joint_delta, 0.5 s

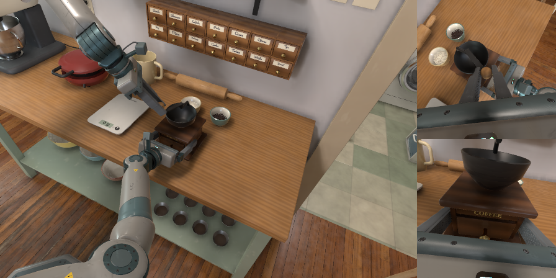R joints 66 -3 -104 74 -14 -37 -84, 705 298 919, 68 66 -31, 70 -72 0, 124. L joints -51 133 39 123 -116 45 76, 641 276 1092, 54 -9 -83, -15 -99 1, 26. Torso joints 781. Camera 536 -337 1606, 29 62 -72, 94 -34 8

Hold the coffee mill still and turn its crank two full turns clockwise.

R500499499496502504500490 L541422430408608440279497
